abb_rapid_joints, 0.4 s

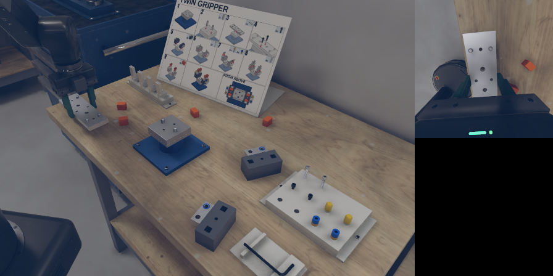R joints -13 49 90 0 40 -39, 551 51 863, 0 0 -100, 79 -61 0, 58. Torso joints 494. Base. Camera -166 -437 1386, 77 13 -63, 16 -99 -1
MoveAbsJ [-13.4,49.1,90.5,0.2,40.2,-39.1], vmax, fine, tool0;
g_MoveTo 57.9;
Set_torso [493.6];
Set_base [0.0,0.0,0.0];

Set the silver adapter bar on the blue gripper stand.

MoveAbsJ [-12.2,46.9,90.9,0.2,41.9,-40.3], vmax, fine, tool0;
g_MoveTo 47.7;
